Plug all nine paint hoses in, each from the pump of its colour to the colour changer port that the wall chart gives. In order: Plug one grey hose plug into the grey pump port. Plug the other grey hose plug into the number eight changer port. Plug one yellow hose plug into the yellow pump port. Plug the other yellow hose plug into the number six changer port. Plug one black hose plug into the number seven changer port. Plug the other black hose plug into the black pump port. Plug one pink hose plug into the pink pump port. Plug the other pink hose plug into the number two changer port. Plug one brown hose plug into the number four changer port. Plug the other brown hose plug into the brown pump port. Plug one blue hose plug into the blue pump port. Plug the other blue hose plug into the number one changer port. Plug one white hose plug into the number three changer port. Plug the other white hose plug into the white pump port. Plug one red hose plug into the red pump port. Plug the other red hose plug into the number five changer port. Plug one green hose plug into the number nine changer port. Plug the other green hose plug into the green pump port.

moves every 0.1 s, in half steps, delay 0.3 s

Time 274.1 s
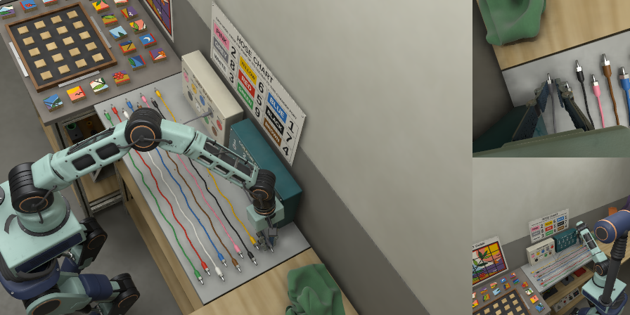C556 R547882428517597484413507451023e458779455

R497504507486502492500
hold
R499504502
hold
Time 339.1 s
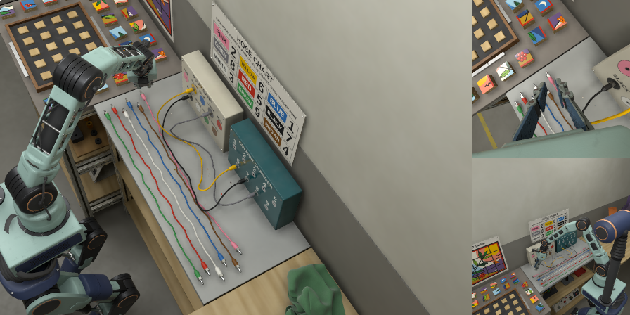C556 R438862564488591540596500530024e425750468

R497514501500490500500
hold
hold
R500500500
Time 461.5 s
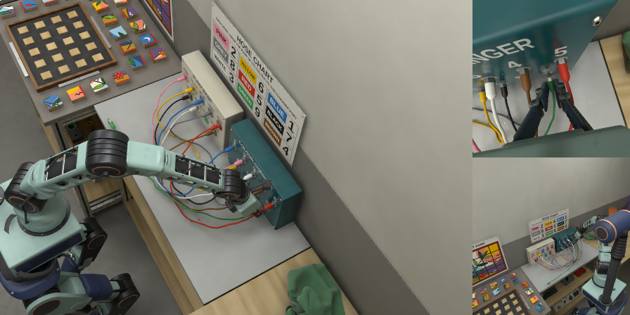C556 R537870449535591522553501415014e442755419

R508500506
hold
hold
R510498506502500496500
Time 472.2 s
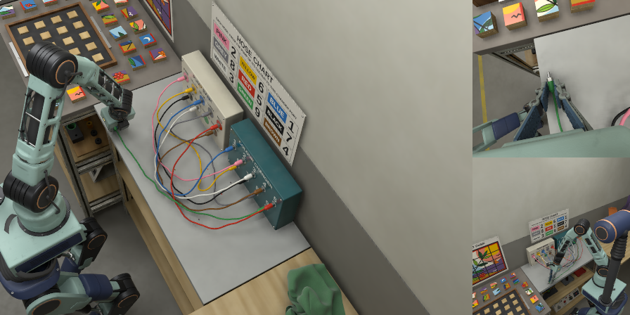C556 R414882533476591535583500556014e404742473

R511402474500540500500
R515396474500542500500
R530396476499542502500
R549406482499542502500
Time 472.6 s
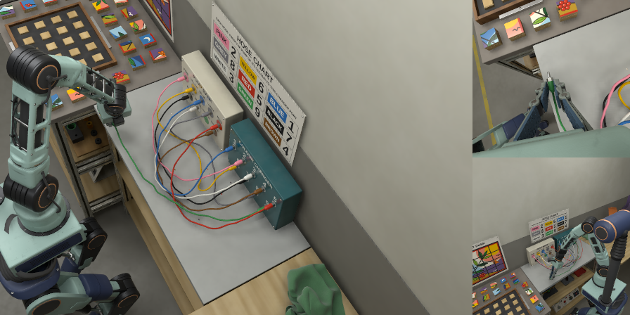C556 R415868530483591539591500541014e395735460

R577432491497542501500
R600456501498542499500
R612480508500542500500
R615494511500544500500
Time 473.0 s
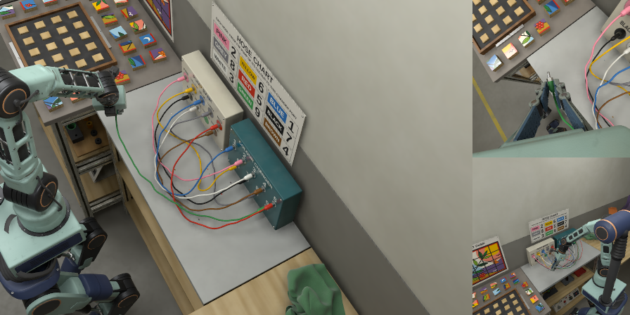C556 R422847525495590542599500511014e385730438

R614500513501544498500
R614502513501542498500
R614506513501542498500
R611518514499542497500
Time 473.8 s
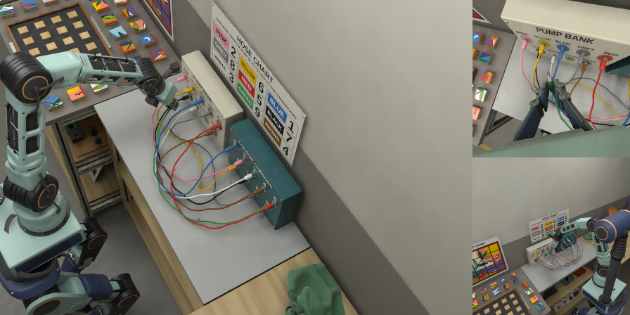C556 R469842529520591536587501450014e396734456

R514574508501540498500
R514562508501536498500
R513546510500524500500
R513530510500510500500
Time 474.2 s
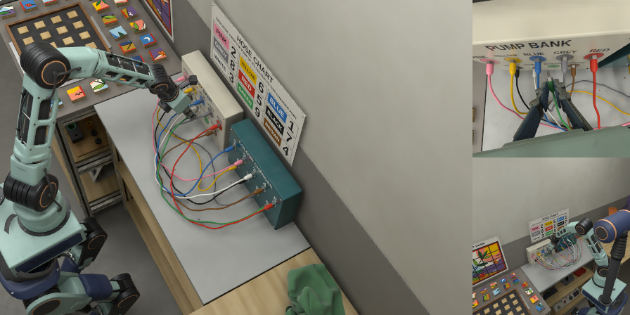C556 R480858531530591528567501426014e401741473

R509516504
hold
hold
hold
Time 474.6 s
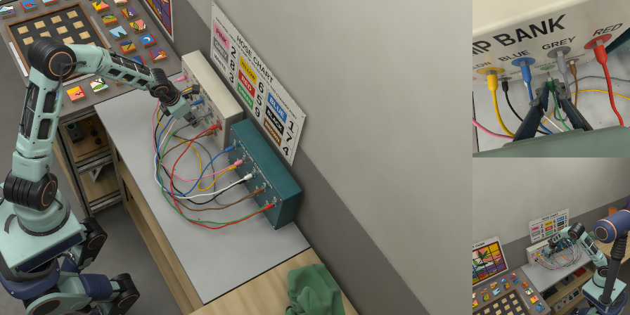C556 R484869533536591522552500414014e401749484

R500502500
hold
hold
hold
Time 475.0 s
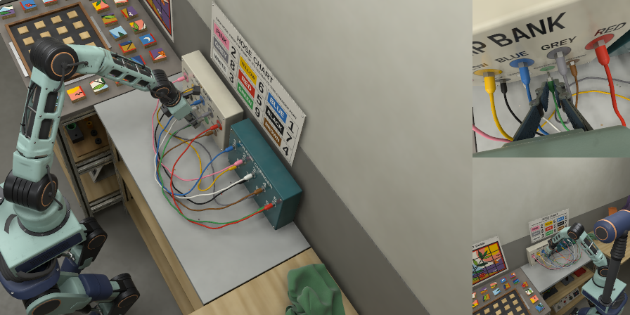C556 R484869533536591522552500415014e401748484

hold
R503500503500502500500
R507502505
R508502506
R509500504
R511498505
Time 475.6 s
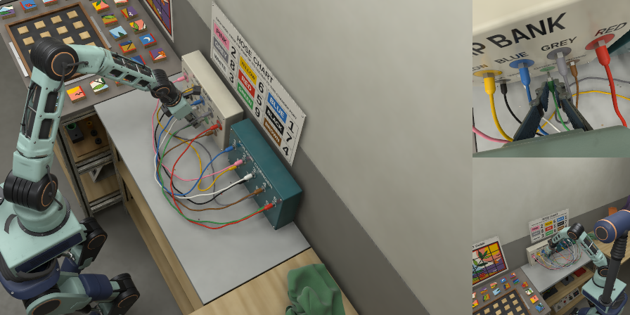C556 R484870533536591522551500414014e401749484

R510500506
R510500506
R510500506
hold
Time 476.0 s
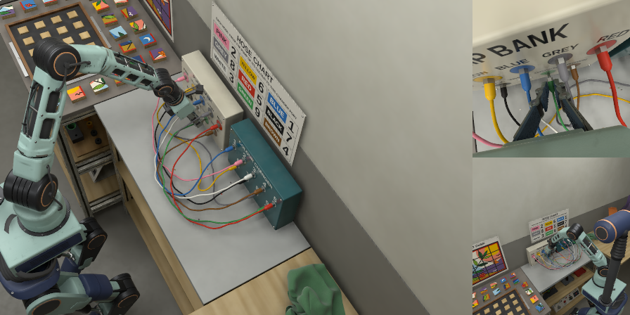C556 R486870534535591521551500414014e403750485

hold
R508500506
R514498508502500496500
R520498510502500494500
R521496511
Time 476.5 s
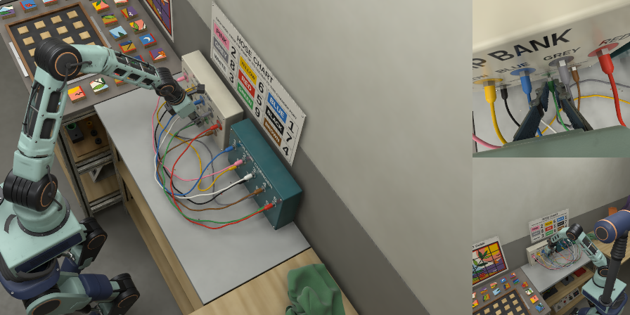C556 R487870535535591521551500414014e403751486

R524496515502502494500
R524496515
hold
hold
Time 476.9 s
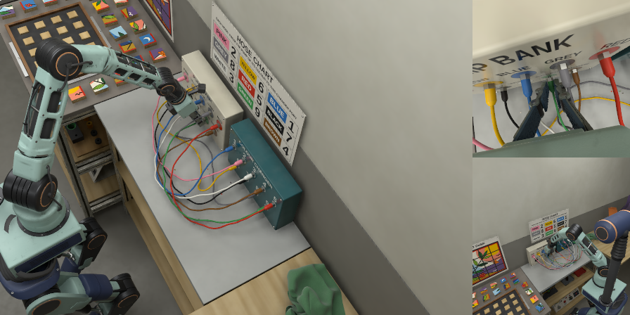C556 R488870535535591521551500414014e404752487

R507498503503500499500
R498500499500500500500
R497500497500500500500
hold
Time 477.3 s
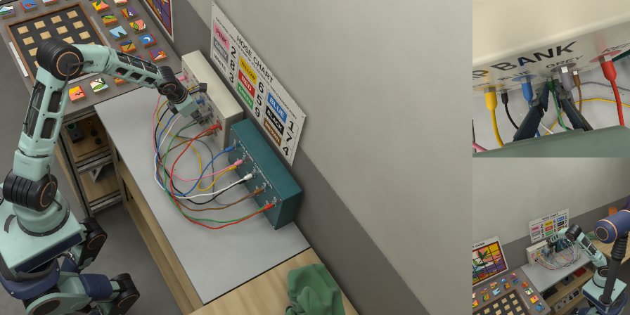C556 R489870536536591521551499414014e404752488

R497500497
hold
R496500498499500502510
R496500498499500502506
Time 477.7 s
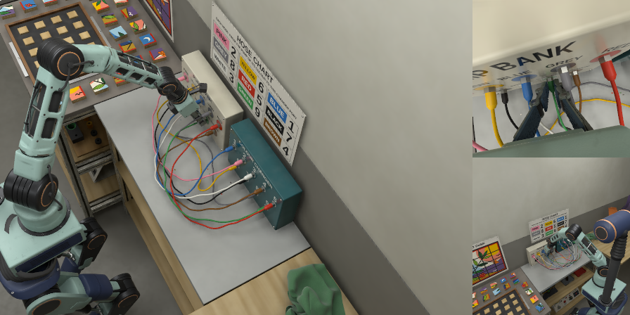C556 R489870536536591521551500414014e404752487

hold
R498500499
hold
hold
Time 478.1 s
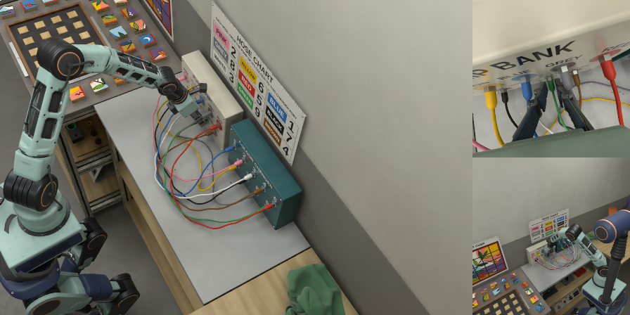C556 R489870536535591521551500414021e404752487

hold
R493482495
R484460491
R476440485
R470428483
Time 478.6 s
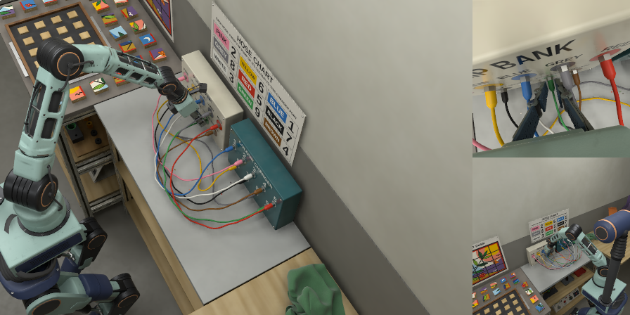C556 R489870536535591521551500414020e404752487

R465416481
R462408477500500500540
R456406475498500499540e446462438
R455412473497502501540e452466434
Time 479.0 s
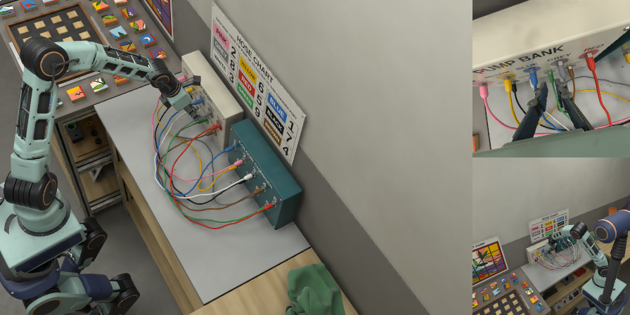C556 R483856533536591521551500414021e397745481

R454418474499502502540e463468428
R457428473500500500537
R460440477
R465450481
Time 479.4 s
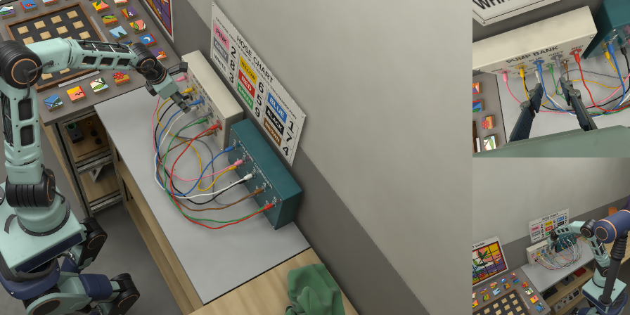C556 R472834526536591521551500414057e384734462

R470460483
R478470486
R488482493
hold
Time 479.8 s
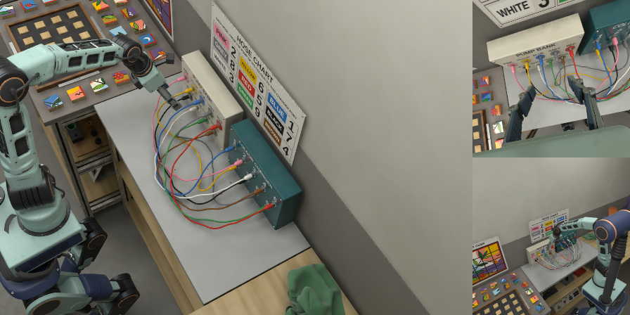C556 R465824522536591522551500414080e383731449

hold
R500500500
hold
hold
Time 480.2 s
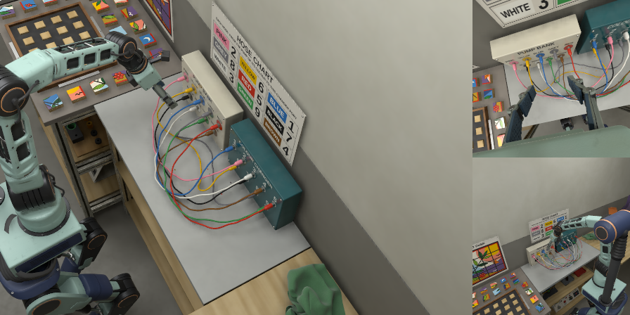C556 R463821521536591521551500414080e385730441

hold
hold
hold
hold
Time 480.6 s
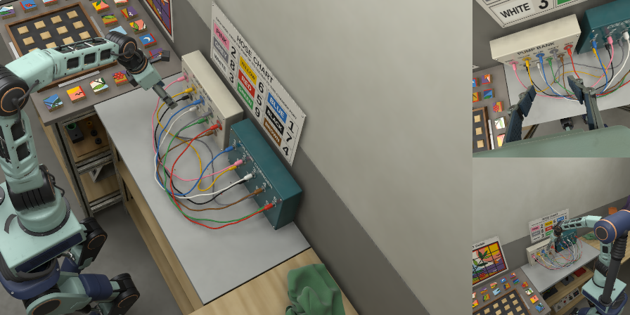C556 R463821521536591521551500414080e385730441

hold
hold
hold
hold
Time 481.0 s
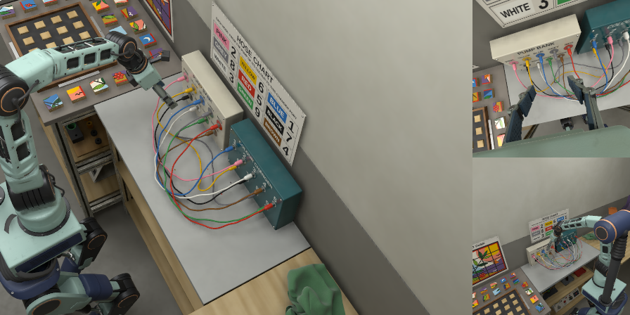C556 R463821521536591521551500414080e385730441

done
